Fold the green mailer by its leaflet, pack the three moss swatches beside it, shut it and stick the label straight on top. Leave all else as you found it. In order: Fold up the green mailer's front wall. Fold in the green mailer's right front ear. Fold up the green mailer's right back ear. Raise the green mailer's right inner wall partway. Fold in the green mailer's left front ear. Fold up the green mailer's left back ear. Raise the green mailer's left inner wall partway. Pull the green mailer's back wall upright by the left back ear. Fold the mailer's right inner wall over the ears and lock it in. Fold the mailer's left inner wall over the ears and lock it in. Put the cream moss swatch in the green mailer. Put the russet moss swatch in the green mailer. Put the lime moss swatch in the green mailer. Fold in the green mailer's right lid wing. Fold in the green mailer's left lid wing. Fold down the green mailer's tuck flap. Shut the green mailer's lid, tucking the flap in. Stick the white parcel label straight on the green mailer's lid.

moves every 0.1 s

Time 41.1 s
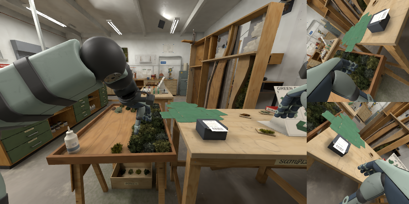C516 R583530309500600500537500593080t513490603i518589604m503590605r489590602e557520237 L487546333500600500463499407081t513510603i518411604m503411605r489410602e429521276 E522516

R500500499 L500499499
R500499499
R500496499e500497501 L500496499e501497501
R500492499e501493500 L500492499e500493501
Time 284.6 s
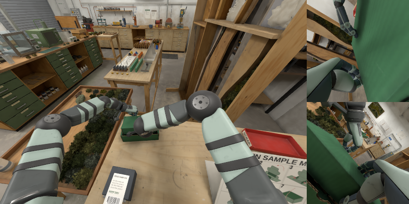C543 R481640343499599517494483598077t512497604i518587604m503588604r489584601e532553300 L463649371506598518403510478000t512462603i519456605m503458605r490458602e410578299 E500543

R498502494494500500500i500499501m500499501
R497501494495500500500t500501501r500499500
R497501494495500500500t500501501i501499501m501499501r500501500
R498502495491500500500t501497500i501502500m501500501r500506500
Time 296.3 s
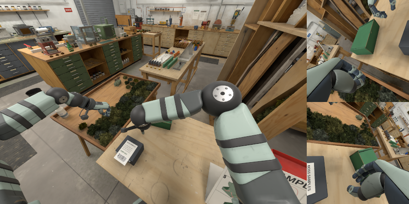C543 R481628327501599486494514599018t513524604i518554605m504555605r490555602e538544299 L426624352499600500422500438000t512463603i519457606m503459605r490458602e383564275 E500543

B483482537
Li499503500 B490490521
hold
hold
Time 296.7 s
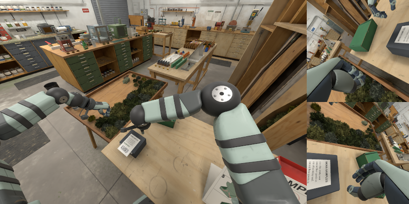C543 R480628328501599486494514599018t513524604i518554605m504555605r490555602e537545299 L425624352499600500422500438000t512463603i519457606m503459605r490458602e382564276 E500543

hold
hold
hold
hold
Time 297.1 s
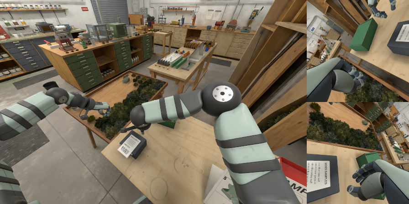C543 R481629326501599486494514599018t513524604i518554605m504555605r490555602e538544297 L426624351500600500422500438000t512463603i518458606m503459605r490458602e383564274 E500543

hold
hold
hold
Lt499498499
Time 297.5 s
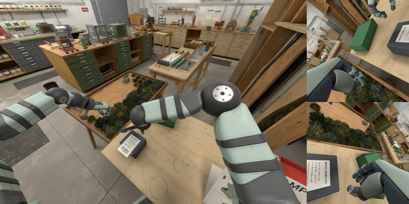C543 R481629327501599486494514599018t513524604i518554605m504555605r490555602e538544298 L426624351499600500422500438000t512463603i518458606m503459605r490458602e383564274 E500543

R503499500i500499500m500499500r500499500 L501499497499499500500i500501500
R518499511501499500500t500504500i500496500m500496500r500496500 L500504489492490496500t499503500i501497501m500496501r500496500
R535500526502498500500m500496500r500495500 L498510480484479492500t499513501i501486502m500491501r500490500
R545501535503497501500i500496500m500496500r500495500 L497514476479473489500t499520501i501484501m499483501r500486500
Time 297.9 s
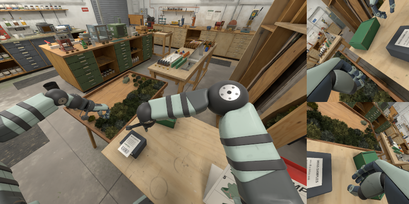C543 R488628333501599488492512599012t513527604i518552605m504552605r490551602e545544299 L426626347506599489432496427000t511467603i519454607m503455606r490454602e382565273 E500543

R546502536503497501500t500503500i500495500m500496500r500495500 L497514475478472489500t500518500i500484499m500487499r500485500
R546502536503497501500t500503500m500496500r500495500 L496514474477472488500t501510500i499490498m500489499r500491500
R544501535503497500500t500503500i500495500m500495500r500495500 L495514473477472488500r500494500
R544501535503497500500t500503500i500495500m500495500r500495500e534512499 L495514473478472489500i499498499
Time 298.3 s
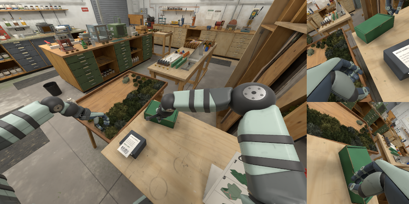C543 R506629348501600492488508599004t513530604i518547605m504547605r490545602e561546299 L424632336531588465464477410032t511483604i519438606m503440605r490440602e378569268 E500543

R544501534503497500500t500503500i500495500m500495500 L497513474478472490500
R546501535503497501500t500503500 L500511476478473491500t501499501
R546501535502497501500t500504500 L503509477478473493500
R545501535502497500500 L505507478478474495500i500501500
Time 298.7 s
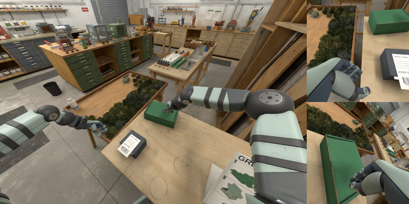C543 R524630364500600495483505598000t513533604i518543606m504542605r490542602e574551297 L424636326558569457495450413032t512483604i518438605m503439605r490438602e375573262 E500543

R544501535503497500500t500501500i500498499 L506506478477474495500
R545501535503497500500t500505498i499495498m500498499 L505506478477474495500
R543502533503497500500t500504499i499496499 L506506478477474495500
R529500522 L506506478477474496500
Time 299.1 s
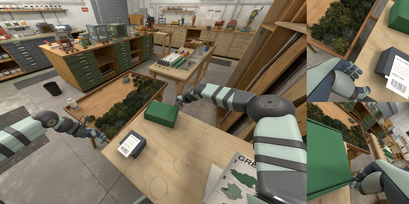C543 R542630379500600499479501598000t512534604i517542605m504541605r490542602e578555297 L426639317577551462520424438031t512483605i518439605m503439605r490438602e373575258 E500543

R511500507501499501500i500497499m500499500 L507506478478474496500
L506505477478474495500
R499499498501500500500 L506505477478474495500
L508505479477474495500
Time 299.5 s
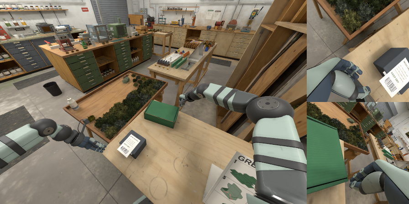C543 R545630382500600500478500598000t512534605i518542605m504541605r490542602e578556297 L429641309591536480531408476031t512483605i518439605m503439605r490438602e371577252 E500543

L511505481478474495500
L515504485479477497500
L519502489481480499500
L522501493482483499500
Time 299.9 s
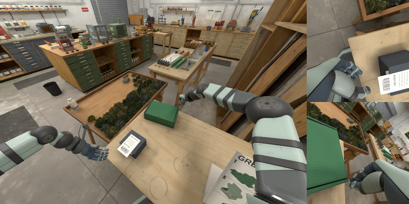C543 R545630382500600500478500598000t512534605i518542605m504541605r490542602e578556298 L435642303596529502529405515031t512483605i518439605m503439605r490438602e370578249 E500543

L523501495483484499500
R501499498 L515501497489489499500
R501499498 L507500498
L501499499499499500500
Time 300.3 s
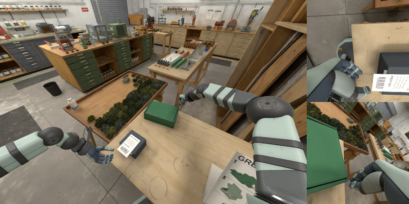C543 R545631381500600500478500598000t512534605i518542605m504541605r490542602e578556297 L441643302595530513524409535031t512483605i518439605m503439605r490438602e371578251 E500543

hold
hold
hold
hold
L509503502t500499500r500502500
